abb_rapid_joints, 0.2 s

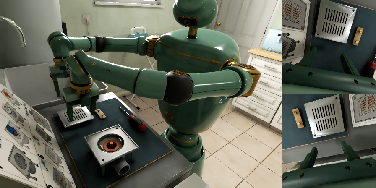R joints 97 45 -73 86 -127 117 92, 577 -245 96, 1 18 -98, 100 0 1, 70. L joints 108 0 -91 59 130 -100 -1, 584 -58 94, 1 -17 -98, -100 1 -1, 70. Torso joints 232. Base. Camera 754 494 499, -55 -68 -48, -81 59 8
T_ROB_R: MoveAbsJ [96.7,44.7,-72.9,85.8,-126.9,117.0,91.9], vmax, fine, tool0;
T_ROB_R: g_MoveTo 69.9;
T_ROB_L: MoveAbsJ [107.8,-0.3,-90.6,58.9,130.2,-100.2,-0.7], vmax, fine, tool0;
T_ROB_L: g_MoveTo 69.9;
Set_torso [232.0];
Set_base [0.0,0.0,0.0];

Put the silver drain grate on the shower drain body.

T_ROB_R: MoveAbsJ [95.2,44.4,-72.7,85.8,-127.1,115.7,92.6], vmax, fine, tool0;
T_ROB_L: MoveAbsJ [106.7,-1.2,-90.8,58.1,129.0,-99.3,-1.2], vmax, fine, tool0;
